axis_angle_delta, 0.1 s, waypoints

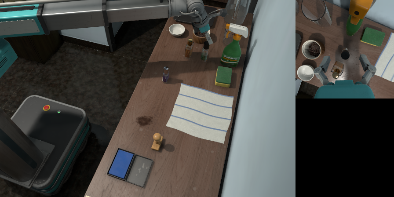R 469 -909 145, 18 -40 -90, -91 -42 1, 70. Camera -450 -972 953, 53 22 -82, 34 -94 -3

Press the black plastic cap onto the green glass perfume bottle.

position: 0.0 0.0 1.6; rotation: 0.78 0.37 -0.50 1.0
